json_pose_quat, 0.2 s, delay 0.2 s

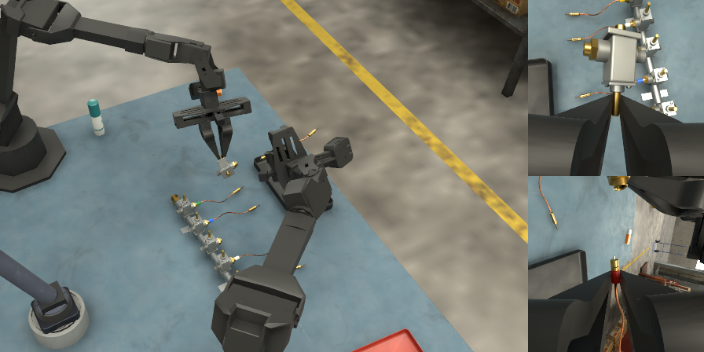R 472 25 185, 12 87 -48, -5 49 87, 6. L 396 94 163, -9 -46 -88, -97 24 -3, 5. Camera -7 -686 1050, 37 57 -73, 85 -53 2
{"right": {"position": [0.472, 0.025, 0.185], "rotation": [0.066, 0.008, 0.862, 0.503], "gripper": 0.006}, "left": {"position": [0.396, 0.094, 0.163], "rotation": [0.183, 0.596, -0.765, 0.160], "gripper": 0.005}}

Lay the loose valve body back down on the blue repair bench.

{"right": {"position": [0.458, 0.029, 0.167], "rotation": [0.063, 0.003, 0.887, 0.458], "gripper": 0.000}, "left": {"position": [0.382, 0.098, 0.152], "rotation": [0.139, 0.608, -0.774, 0.113], "gripper": 0.000}}
